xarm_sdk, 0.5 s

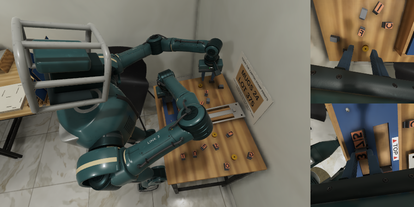R 325 132 102, 1 11 -99, 99 -10 0, 23. L 562 183 132, 0 1 -100, -95 30 1, 39. Base. Camera 246 -364 856, 0 55 -84, 97 -22 -14
right.set_servo_cartesian([324.8, 132.0, 102.2, -180.0, -6.3, 84.1])
right.set_gripper_position(177)
left.set_servo_cartesian([562.1, 182.5, 131.9, 179.7, 0.3, -107.4])
left.set_gripper_position(301)
base.move(0.0, 0.0, 0.0)

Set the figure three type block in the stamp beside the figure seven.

right.set_servo_cartesian([325.9, 134.3, 86.4, -180.1, -6.3, 84.2])
right.set_gripper_position(108)
left.set_servo_cartesian([562.2, 182.4, 132.0, 179.7, 0.2, -107.4])
